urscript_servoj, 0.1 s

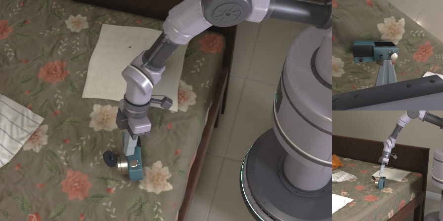R joints -22 62 89 39 27 -66, 520 273 111, 8 33 -94, -65 73 20, 0. Torso joints 36. Camera 203 898 1464, 16 -49 -86, -96 -29 -2
servoj([-0.3770, 1.0820, 1.5590, 0.6752, 0.4675, -1.1561])
rq_move(255)
set_torso([0.036])

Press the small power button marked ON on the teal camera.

servoj([-0.3773, 1.0869, 1.5562, 0.6770, 0.4659, -1.1592])
